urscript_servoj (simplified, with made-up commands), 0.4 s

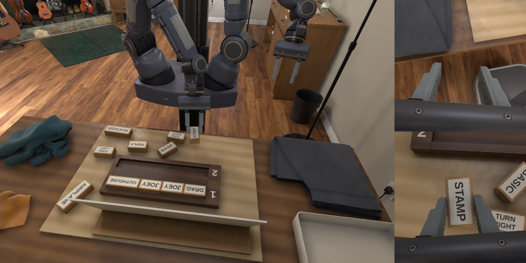R joints -48 49 4 120 85 -36 127, 382 74 85, 55 8 -83, 15 -99 0, 35. L joints 76 -27 6 134 33 57 75, 227 371 230, 50 -13 -86, -26 -97 0, 50. Torso joints 498. Base. Camera 972 143 629, -73 -7 -68, -12 99 2
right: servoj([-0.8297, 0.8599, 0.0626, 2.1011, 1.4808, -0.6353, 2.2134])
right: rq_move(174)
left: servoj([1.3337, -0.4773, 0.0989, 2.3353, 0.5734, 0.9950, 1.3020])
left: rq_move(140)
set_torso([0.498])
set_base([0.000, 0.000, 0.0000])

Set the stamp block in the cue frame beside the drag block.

right: servoj([-0.6841, 0.8231, 0.0387, 2.1110, 1.0990, -0.4449, 2.1367])
right: rq_move(198)
set_base([0.000, 0.000, 0.0005])
